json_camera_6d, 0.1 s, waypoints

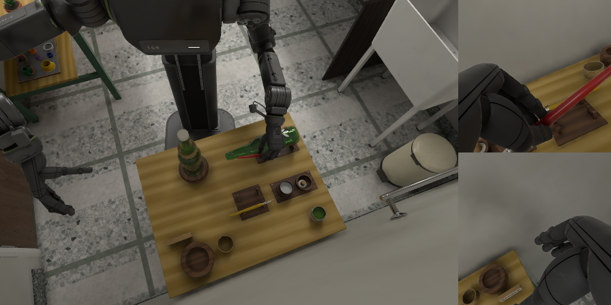R -328 84 578, 74 32 60, -40 92 0, 81, tips 13 -10 103, 18 89 104, 3 90 105, -11 90 102, -24 88 86. L 111 9 911, -37 63 68, -34 -78 53, 7, tips 13 -27 105, 18 -46 106, 4 -47 105, -10 -46 102, -23 -42 91. Base. Camera 998, 2 -36 -93
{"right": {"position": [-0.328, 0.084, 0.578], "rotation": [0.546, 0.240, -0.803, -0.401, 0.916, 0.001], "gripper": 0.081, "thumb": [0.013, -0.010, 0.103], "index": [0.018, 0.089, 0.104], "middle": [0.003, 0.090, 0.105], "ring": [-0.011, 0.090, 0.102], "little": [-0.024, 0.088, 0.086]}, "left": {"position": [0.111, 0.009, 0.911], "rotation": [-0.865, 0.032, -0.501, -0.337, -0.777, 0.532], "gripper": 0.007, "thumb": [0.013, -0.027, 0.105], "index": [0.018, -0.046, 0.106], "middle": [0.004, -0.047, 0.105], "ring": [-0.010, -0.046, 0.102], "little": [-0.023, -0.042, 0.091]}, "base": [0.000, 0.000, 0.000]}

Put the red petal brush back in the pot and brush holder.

{"right": {"position": [-0.327, 0.083, 0.578], "rotation": [0.546, 0.238, -0.803, -0.400, 0.916, -0.001], "gripper": 0.081, "thumb": [0.013, -0.010, 0.103], "index": [0.018, 0.089, 0.104], "middle": [0.003, 0.090, 0.105], "ring": [-0.011, 0.090, 0.102], "little": [-0.024, 0.088, 0.086]}, "left": {"position": [0.086, 0.086, 0.915], "rotation": [-0.939, 0.186, -0.290, -0.325, -0.759, 0.565], "gripper": 0.000, "thumb": [0.014, -0.040, 0.101], "index": [0.018, -0.038, 0.103], "middle": [0.004, -0.046, 0.105], "ring": [-0.011, -0.044, 0.101], "little": [-0.023, -0.042, 0.092]}, "base": [0.000, 0.000, 0.000]}
